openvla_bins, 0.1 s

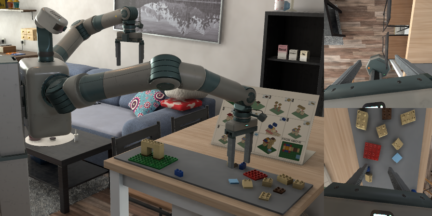R 291 204 1587, -2 97 26, -79 15 -59, 78. L -168 -225 2171, -1 97 25, 86 14 -49, 128. Base. Camera 1546, 1 -97 -26

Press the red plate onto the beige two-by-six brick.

138 130 124 127 131 129 156 128 128 128 128 128 128 255 128 128 128
